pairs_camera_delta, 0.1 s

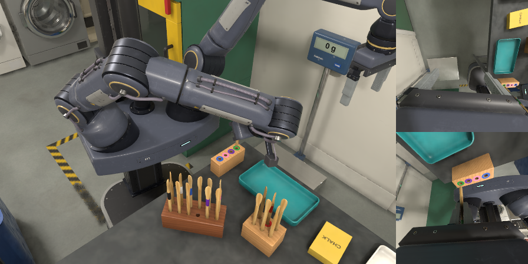R 111 -6 834, -26 10 96, -93 24 -28, 6. L 408 -98 767, 0 75 66, -85 34 -39, 110. Camera 666, 0 -75 -66

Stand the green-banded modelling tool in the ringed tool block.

R: position x=+0 y=+3 z=+1 grip=-6 | L: position x=+0 y=+0 z=+0 rotation rx=+0.0 ry=+0.1 rz=-0.1
